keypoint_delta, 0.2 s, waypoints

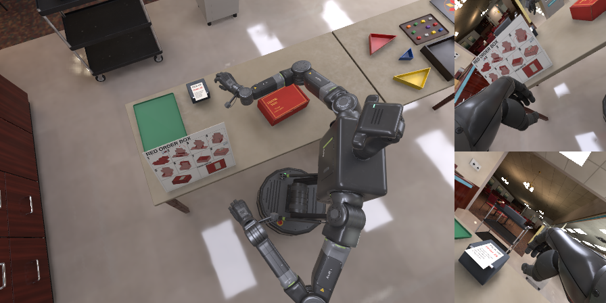R -85 1122 830, -43 77 48, -51 -64 57, 20, tips 15 29 125, 21 64 126, 3 65 125, -12 65 122, -27 67 109. L 32 1138 136, -4 100 8, 49 9 -87, 20, tips 15 -29 124, 21 -64 125, 4 -65 125, -12 -65 122, -27 -67 109. Base. Camera 1309, -3 94 35, 100 3 0

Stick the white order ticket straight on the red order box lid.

R500501501501502497497496502t500500500m500500500 L500500501497500503501501495t500500500i500500500m500500500r500500500l500500500 B502507529
